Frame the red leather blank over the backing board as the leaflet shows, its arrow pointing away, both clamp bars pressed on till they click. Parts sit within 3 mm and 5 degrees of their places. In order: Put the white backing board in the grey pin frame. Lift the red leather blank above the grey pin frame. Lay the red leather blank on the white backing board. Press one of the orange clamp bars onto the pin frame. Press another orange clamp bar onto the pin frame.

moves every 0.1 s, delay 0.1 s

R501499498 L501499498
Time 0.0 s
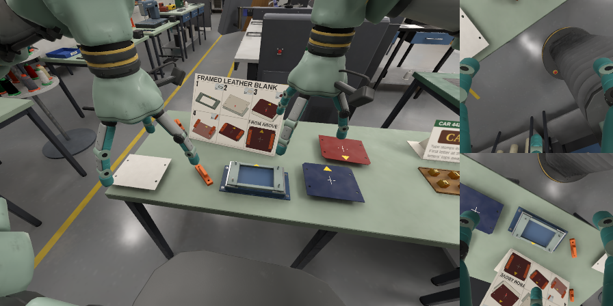C544 R538558329500600500402500518142t500418647i571541647m429541647e598516294 L465559311500600500598500482142t500582647i571459647m429459647e399524313

B499495505
B496483518
R502499498 L502498498 B494467536
B492453551
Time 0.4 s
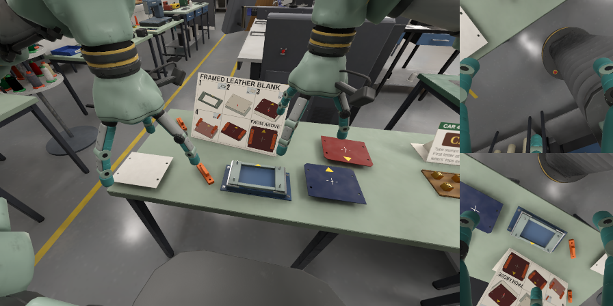C544 R539558328501600500402501518142t500418647i571541647m429541647e599516292 L465560310501600499598499482142t500582647i571459647m429459647e401524314

B491445559
B490444560
B491451553
B493464540
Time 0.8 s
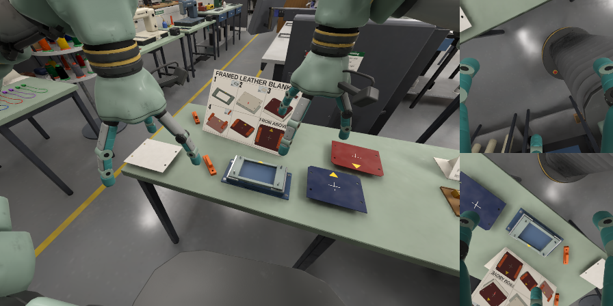C544 R539558329499600500402499518142t500418647i571541647m429541647e596516294 L465559311500600500598500482142t500582647i571459647m429459647e398524318

B496481522
hold
hold
hold
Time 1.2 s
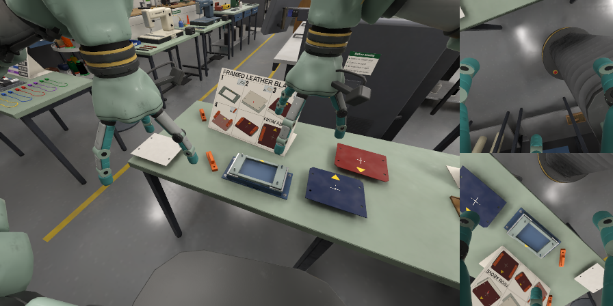C544 R538558329500600500402500518142t500418647i571541647m429541647e596516294 L464559311500600500598500482142t500582647i571459647m429459647e398525312

hold
hold
hold
hold
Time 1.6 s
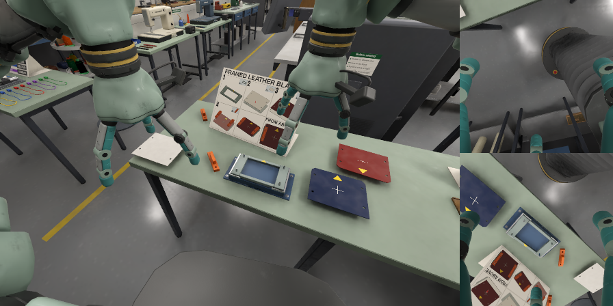C544 R539558328500600500402500518142t500418647i571541647m429541647e598516294 L465559311500600500598500482142t500582647i571459647m429459647e399524313

hold
hold
hold
hold
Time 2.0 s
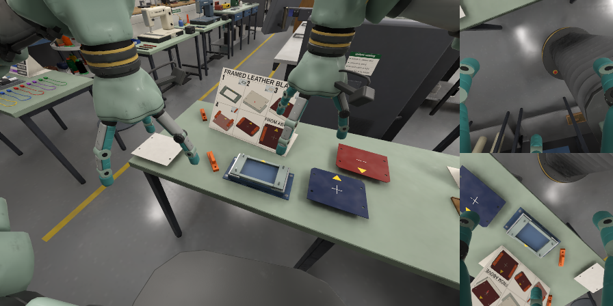C544 R538558329500600500402500518142t500418647i571541647m429541647e598516294 L465559311500600500598500482142t500582647i571459647m429459647e399524313

hold
R502503504503497502500t500506500i495497500m505497500 L502499495496501497500t500494500i495503500m505503500
R502508511507493504500t500512500i490494500m510494500 L503499491492502494500t500488500i489506500m511506500
R503517523513487507500t500511500i490494500m510494500 L504500484485503488500t500488500i490506500m510506500
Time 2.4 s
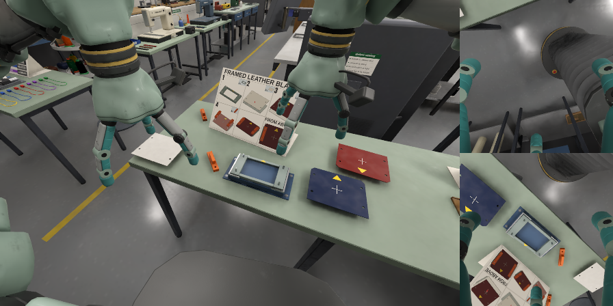C544 R538559329499600501401499516141t500422647i568539647m432539647e598516294 L465559310502600498598498481141t500579647i568461647m432461647e399525313

R504523533519482510500t500509499i491495499m509495499 L506500478478505483500t500491500i491505500m509505500
R506530542525477514500t500506500i491495500m509495500 L507499472470506477500t500494500i490506500m509506500
R507534548530474516500t500505500i490495500m510495500 L507496468464506473500t500495500i490506500m510506500
R508533549533473517500t500506500i490494500m510494500 L505491468460505470500t500495500i491506500m510505500
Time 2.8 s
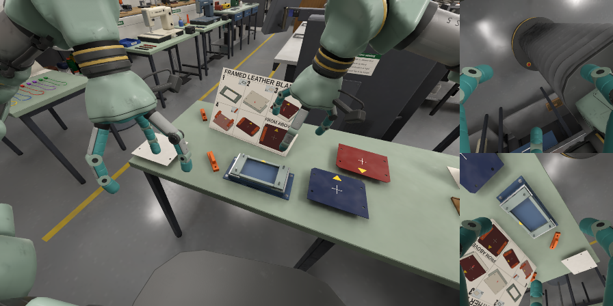C544 R539567342484596522401485493114t500434647i555532647m445532647e605526294 L467559302521593471594473479113t500566647i555468647m444468647e395535313

R508530548535474516500t500507500i490494500m510494500 L501485469458504470500t500493500i490506500m510505500
R509526544536475515500t500508500i490494500m510494500 L497479476457501470500t500493500i490506500m510506500
R510523540537477514500t500508500i490494500m510494500 L494476483457498470500t500492500i490505500m510506500
R513519536538480513500t500508500i490494500m510494500 L492476495457492471500t500492500i490505500m510506500
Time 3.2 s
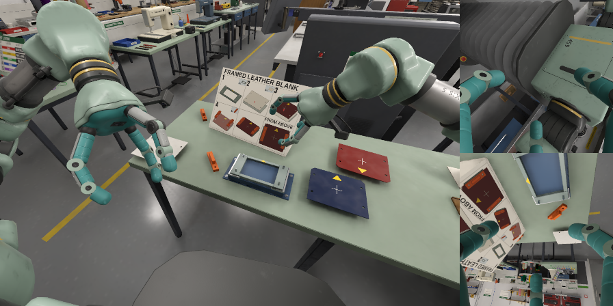C544 R541577359457577547413478456090t500442647i544525647m456525647e617549289 L468553292547557432577436499090t500558647i544475647m456475647e386554308

R516516531539484512500t500508500i490494500m510494500 L492480507459487472500t500491500i490506500m510506500
R520514526539488511500t500509500i489494500m511494500 L493488521462480475500t500491500i489506500m511506500e470525458
R524512521539491509500t500511500i490495500m510495500 L495497533467474478500t500490500i489506500m511506500
R528509516538496508500t500512500i495497500m505497500 L496509546472466483500t500488500i489506500m511506500
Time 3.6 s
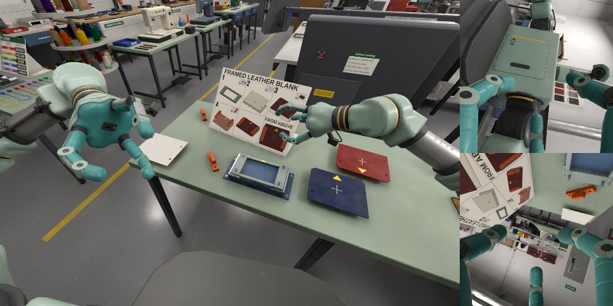C544 R546582371436540566427495432061t500454647i530518647m470518647e625576278 L466546297572498430545425549061t500546647i530482647m470482647e374567292

R531507512536500506500t500512500i497498500m503498500 L497518555476460487500t500488500i490506500m510506500
R534506507534505505500t500502499i498498499m502498499 L496528564481455491500t500487500i495503500m505503500
R536505504531509503500t500508498i488493496m512493496 L493536568484453494500t500487500i496503500m504503500
R538504500528512502500t500504500i499500500m501500500 L488542570488452498500t500496499i497502499m503502499
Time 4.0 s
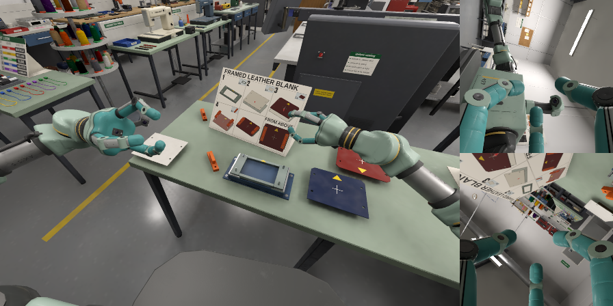C544 R555584375435511575426516434050t500463646i527515646m473515646e626588270 L465552316592476469509436576039t500533647i522487647m478487647e367567281

R539503497526515501500t500504501 L482545570490452501500t500492497i487507495m513507495
R542502492525519501500t500500501i502501501m498501501 L477546567493453504500t500496500i499500500m501500500
R546502488524522500500t500501501i503501501m497501501 L472546562495456506500t500492498i493504497m507504497
R551502483522527498500t500502500 L469547556496460510500t500486495i486508492m514508492
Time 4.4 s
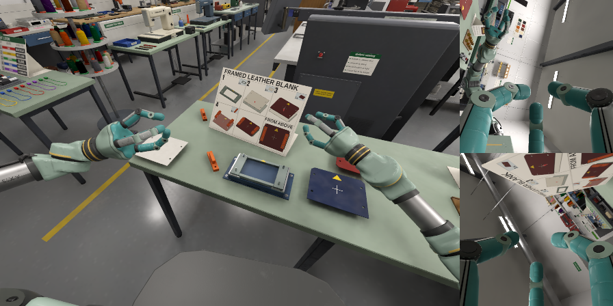C544 R569584375450486585416532456044t500467647i525515646m475515646e623603260 L459567342594475525466445576024t500524646i515491645m485491645e363565272

R554501479520530497500e476542466 L466547551497463513500t500499500i501500500m499500500
R555500476517533495500i501501500m499501500e492522467 L464548545498467517500t500504502i508495503m492495503
R553499473514533495500 L464548540499470521500t500507504e501507499
R552499471510533494500 L465547534500476526500i507496503m493496503
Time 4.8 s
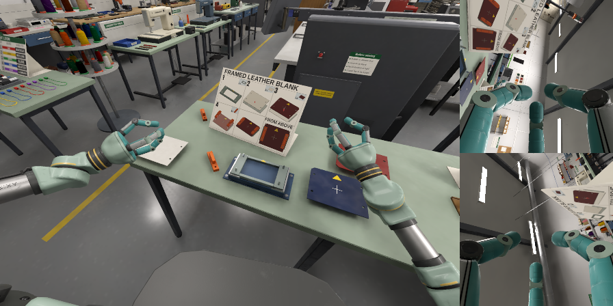C544 R589585368480467592409541495045t500469647i527515647m473515647e616618248 L446585360578491562446440559022t500521645i515491645m485491645e362566269

R549500470506533494500 L466545530500482530500
R544500471503530494500 L469540523499487530500
R537500475500526494500 L475533517499492527500
R531500479498522494500 L480526511498496524500e504523495
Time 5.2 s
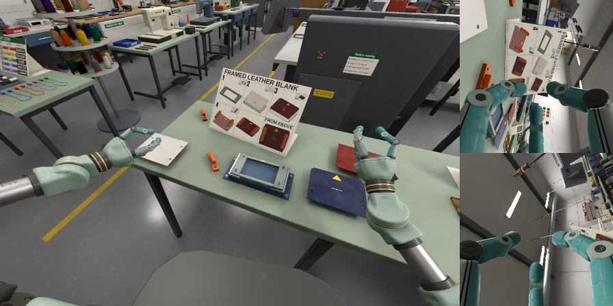C544 R606585359512461591417547531046t500469647i527516647m473516647e616620238 L434601371562515577457424549029t500523647i519489647m481489647e363568269

R527500482496520494500 L482522509499498522500e504526495
R526501482495519495500 L480522508498498523500e504523496
R529502481491521493500 L472527509498499531500e504514502
R531504480486522492500 L464532511497500539500
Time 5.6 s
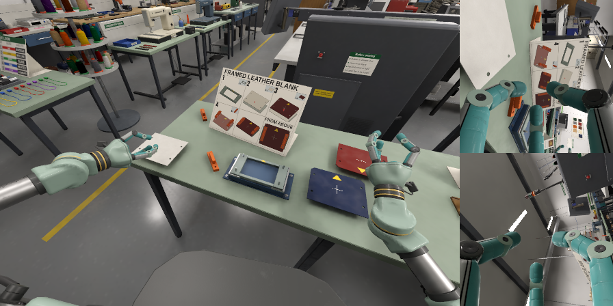C544 R616586353530464588430555546046t500469647i527516647m473516647e617620234 L428610374554532578478416550029t500523647i519489647m480489647e364575267

R532507483479522491500 L462535511497501541500
R528510488474519491500 L467534509497501536500
R523513494470514492500 L478531505498501524500
R517515498467508493500 L489528502
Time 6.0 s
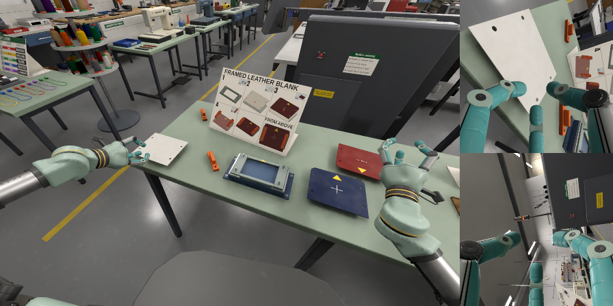C544 R628590348550484585450575543046t500469647i527516647m473516647e623615233 L414624378533556576519417553029t500523647i520489647m480489647e365578270

R513517501466504495500 L497519499500500505500
R508517502465500496500 L500509498
R504519503464497498500
R501519504463494500500
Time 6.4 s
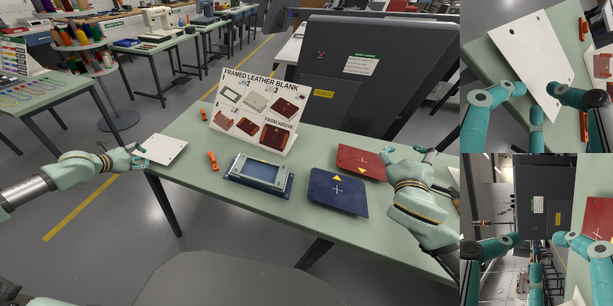C544 R631596348553511584456588516046t500469647i527516647m473516647e628608236 L413630378531557576523418553029t500523647i520489647m480489647e366581270

R498519503463491501500
R496518502464490502500
R494517499464488504500
R492516497464487505500
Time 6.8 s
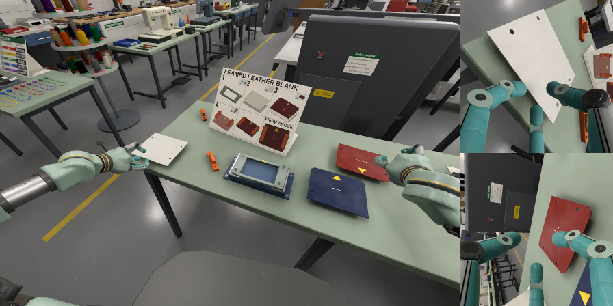C544 R631604349545546577457586474046t500469647i527516647m473516647e633598242 L413630378531557576522418553029t500523647i520489647m480489647e366581270

R491514495465486506500
R490513494468486506500
R491509494475489505500
R493506495481492504500
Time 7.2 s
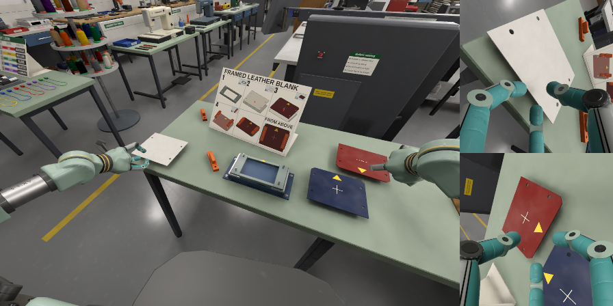C544 R627610348531575558460566437046t500469647i527516647m473516647e635589251 L413630378531557576522418553029t500523647i520489647m480489647e366581270

R495503497
R498500498495498501500
hold
hold
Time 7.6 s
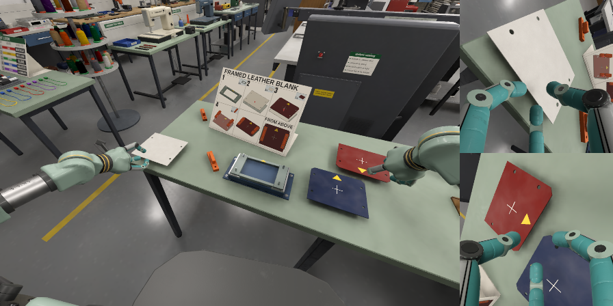C544 R626612347526583550462556427046t500469647i527516647m473516647e635586255 L413630378531557576522418553029t500523647i520489647m480489647e366581270

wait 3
L500498499
R501498498 L500497498
hold
hold
L501498498
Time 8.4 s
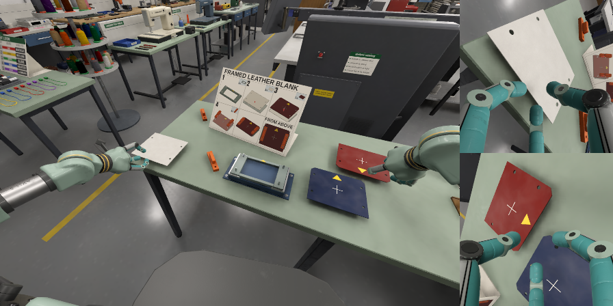C544 R626611347526583550462556427046t500469647i527516647m473516647e635586255 L413629378531557576522418553029t500523647i520489647m480489647e366581270

hold
hold
R500499499 L501509500500500499500
L502518503
L503525508
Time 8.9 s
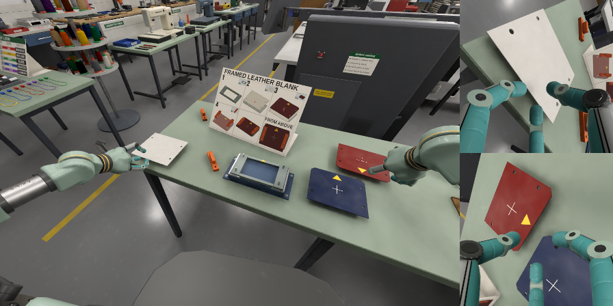C544 R626611347526583550462556427046t500469647i527516647m473516647e635586255 L413631378531557576522418553029t500523647i520489647m480489647e366581270

L505522513
R500499499 L507515516
L509507517
L507501513
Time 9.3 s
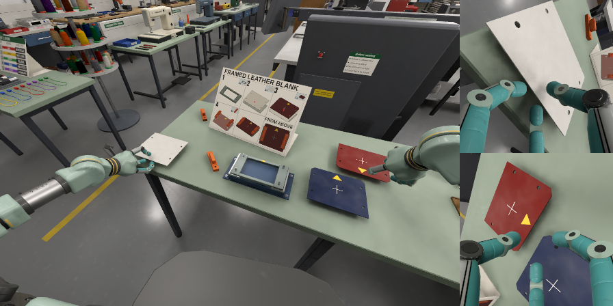C544 R626611347526583550462556427046t500469647i527516647m473516647e635586255 L415638383532557576522418553029t500523647i520489647m480489647e370588273

L504498506500500500500
hold
hold
hold
L499499499t500495500i496502500m504502500
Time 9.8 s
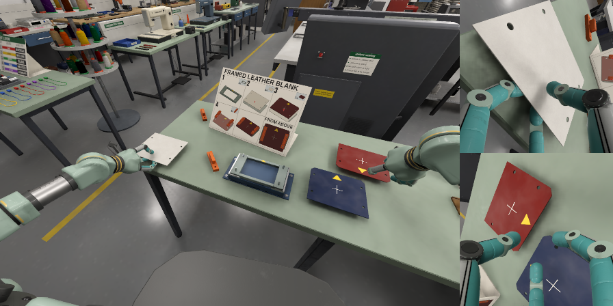C544 R626611346526583550462556427046t500469647i527516647m473516647e635586255 L416638385532557576522418553029t500523647i520489647m480489647e372590276

L498499499i496503500
Lt500495500i496503500m504503500
Lt500495500i495503500m505503500
L500498499t500495500i495503500
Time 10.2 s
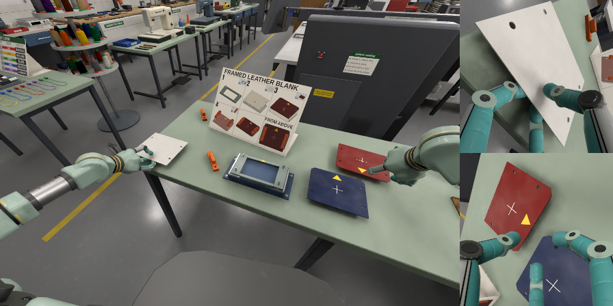C544 R626611346526583550462556427046t500469647i527516647m473516647e635586255 L416638385532557576522418553020t500518647i516491647m484491647e372590276

Lt500495500i495503500m505503500
Lt500495500i495503500m505503500
Li495503500m505503500
Lt500500499i494503499m505503499
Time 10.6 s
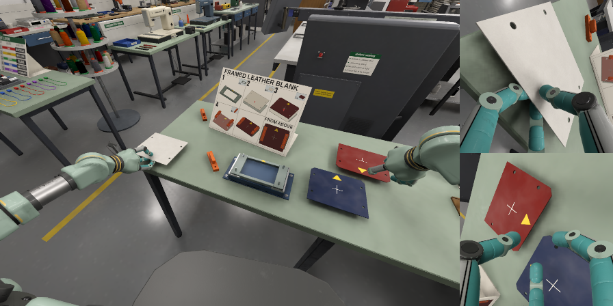C544 R626611346526583550462556427046t500469647i527516647m473516647e635586255 L416638385532557576522418553010t500513647i511494647m489493647e372590276

Li494504499m506504499
Lt500500499i494504499m506504499
Lt500493498i493504496m507504496
Lt500492497i493505495m507504495
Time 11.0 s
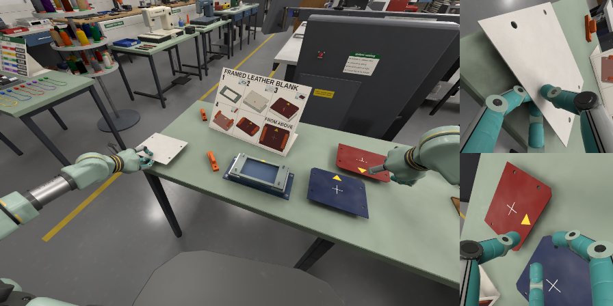C544 R626611346526583550462556427046t500469647i527516647m473516647e635586255 L416638386532557576521418553003t500513647i506496647m493495647e372590276

Lt500491497i492505495m507504495
Le501497504
Le499491506
L500498499e497484508
Le496482508
Le497482509
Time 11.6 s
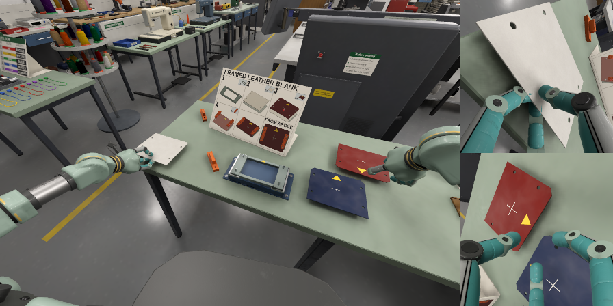C544 R626612347526583550462556427046t500469647i527516647m473516647e635586255 L416638386532557576522418553002t500512647i506495647m493495647e371586278

Le498484509
Le499485509
R500499499 Le499486508
R501502504 L501495497503500499500
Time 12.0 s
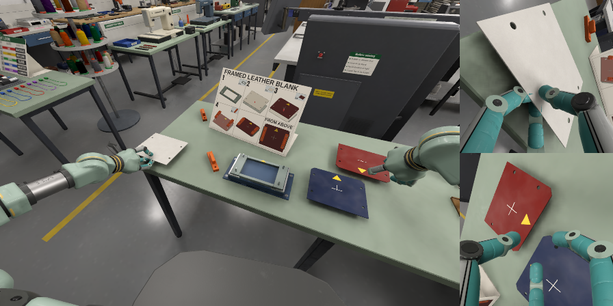C544 R626612347526583550462556427046t500469647i527516647m473516647e635586255 L416638386532557576522418553002t500512647i506495647m493495647e370582279

R502507510 L500491497507500497500
R503515521 L502485497513500494500i493505495
R504522530 L502480498519500492500
R505529534 L503474498522501491500
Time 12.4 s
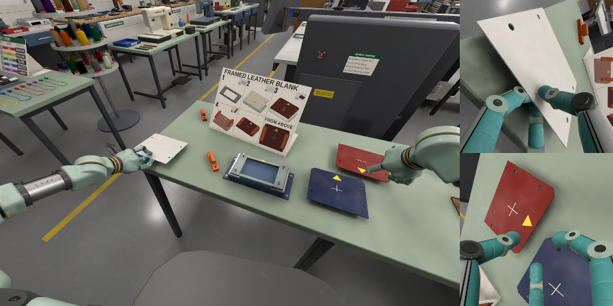C544 R626614350526583550462556426046t500469647i527516647m473516647e633587257 L416636386533551580519414547001t500511647i506496647m493496647e369581278

R505533532 L501469498524500491500i492505495m508505495
R504532522 L501463497524500490500t500492496i491505495m509505495
R502527511 L504460496524500490500i490506494m510505494
R501517503 L519462491518500493500t500490495i489506493m511506493
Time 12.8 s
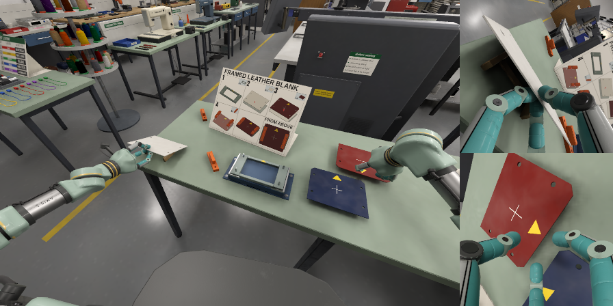C544 R628625361526583549462556426046t500469647i527516647m473516647e627592264 L417626385538525589510403523000t500511647i505497646m494497646e371594268

L539469484i488507493m512506493
L559480478501499500500t500489494i487507492m513507492e523535494
R500500499500499501500 L570489475494499502500t500488494i486508491e526533502
L575494474491500504500t500487493i485508490m515508490e529531510
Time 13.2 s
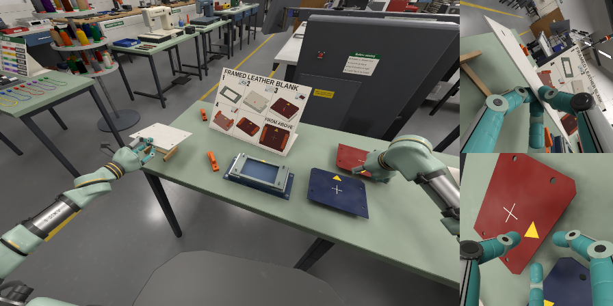C544 R628629362526583550462556426046t500469647i527516647m473516647e626594265 L427615382538509592504400508000t500511647i505497646m494497646e377606262

L576496474489500504500i484509489m516509490e533530518
L576498473490501504500t500486492i483509488m517509489e540532521
L576498473492500503500t500485492i482510488m518510488
L576499473495501503500t500484491i481510487m518510487
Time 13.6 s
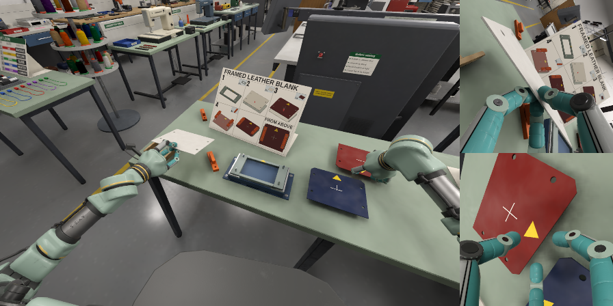C544 R628629362525583550462555426046t500469647i527516647m473516647e626594265 L452614373537521590508402520000t500510647i505497646m494497646e388617266

L576498473497500502500i481511486m519511486e567539516
L575499473499500501500t500483490i480511485m520511485e573538509
L575499473501500499500t500482489i479512483m521512484e578536501
L574499473503500498500t500481489i478512483m522512483e577532493
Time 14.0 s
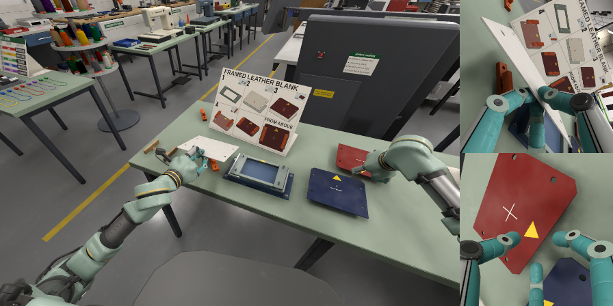C544 R628629362525583550462556426046t500469647i527516647m473516647e626594264 L478614365537527589510404524000t500510647i505497646m494497646e409631272

L574499473505501498500t500481488i477513482m523513482e576526487
L574500473507500497500t500480488i476513481m524513481e572521482
L572500474507500497500t500479487i476514480m525513480e567515480
L561505477506500497500i475514478m525514479e551509482
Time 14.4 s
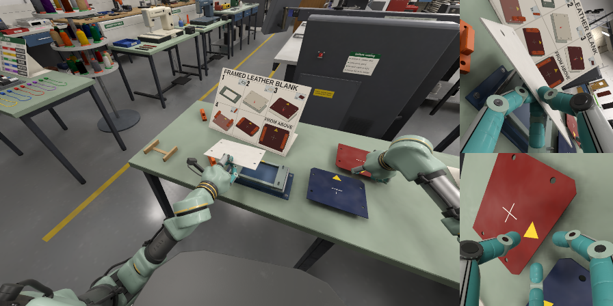C544 R628630362525583550462555426046t500469647i527516647m473516647e625594264 L504614356538522590508402520000t500510646i505497646m494497646e434640268

L547511482505501498500t500478486i474515478m526514478e532505487
L527519489t500477485i473515477m527515477e511503491
R498498499 L512523494i473516476m528515476e497501496
L502518498t500476484i472516475m528516475e492500500
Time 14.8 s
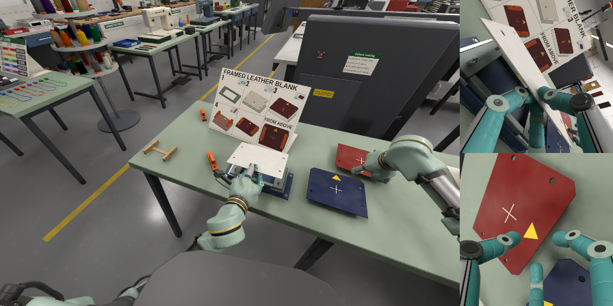C544 R627630362525583550462555426046t500469647i527516647m473516647e625594265 L522617350538515591506401514000t500510646i505497646m494497645e448643262

L499510499t500475483i471517473m529516474e493499503
Le497499503
hold
hold
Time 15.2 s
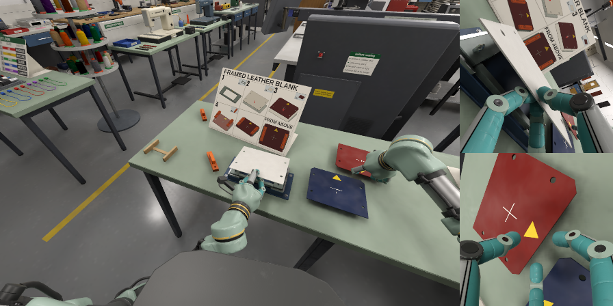C544 R628629362525583550462556426046t500469647i527516647m473516647e625594265 L523622349539515591506401513000t500509646i504497645m495497645e446643262

hold
hold
R497497499 L497499500
hold
hold
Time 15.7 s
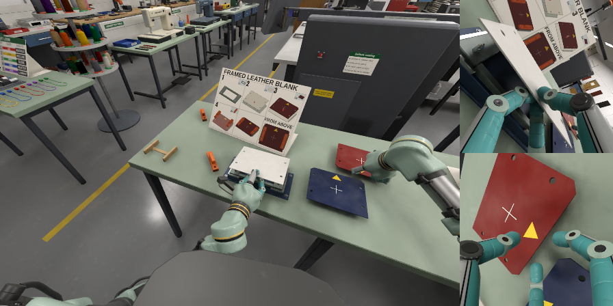C544 R628630362525583550462555426046t500469647i527516647m473516647e625594265 L523622349539515591506401513000t500509646i504497645m495497645e446643262

hold
hold
Le499499505
Le495497511
Le490495517
